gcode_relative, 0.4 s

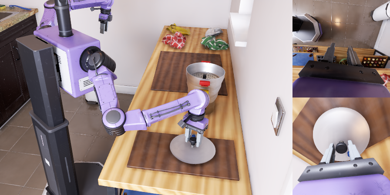R 231 -658 60, 0 0 -100, -17 99 0, 42. L 519 362 233, -8 15 -98, 87 50 1, 40. Base. Camera -589 -1226 871, 59 62 -52, 73 -69 0

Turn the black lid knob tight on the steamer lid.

T1 G91 G1 X0.0 Y-0.1 Z-0.4 A0.3 B0.2 C45.4 S42.4
